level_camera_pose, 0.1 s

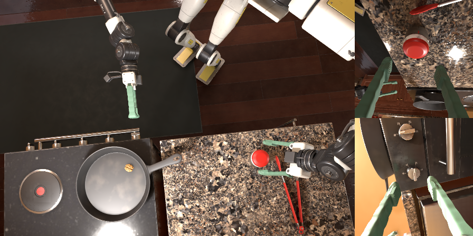R -179 1170 241, 10 17 -98, -2 98 17, 54. L 293 1017 60, -47 87 10, -21 0 -98, 85. Camera 2043, -1 98 19, 100 1 0
R455793310510517402498598517054 L573754265453587510479500402085

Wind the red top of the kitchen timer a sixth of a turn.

R455793310511517402498598517054 L573752263451587510479500402085
